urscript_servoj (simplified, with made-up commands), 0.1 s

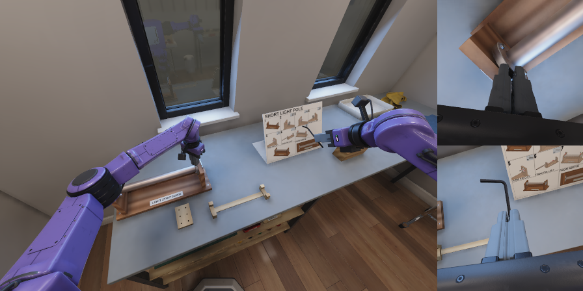R joints 125 89 71 121 -77 -71 -140, 532 -347 396, 68 18 -71, 25 -97 0, 3. L joints 75 20 103 65 38 110 158, 608 112 173, 0 0 -100, 49 87 0, 7. Torso joints 840. Base. Head 0 45. Camera 131 0 759, 71 0 -71, 0 -100 0
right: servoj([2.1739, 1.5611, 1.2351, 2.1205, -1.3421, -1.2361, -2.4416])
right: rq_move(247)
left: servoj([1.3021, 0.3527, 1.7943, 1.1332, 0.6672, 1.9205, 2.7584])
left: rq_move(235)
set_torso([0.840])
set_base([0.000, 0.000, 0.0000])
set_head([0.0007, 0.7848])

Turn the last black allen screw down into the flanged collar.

right: servoj([2.1736, 1.5603, 1.2349, 2.1195, -1.3422, -1.2355, -2.4419])
right: rq_move(254)
left: servoj([1.3477, 0.3623, 1.7158, 1.1323, 0.7605, 1.8673, 2.2509])
left: rq_move(255)
set_base([0.000, 0.000, -0.0001])
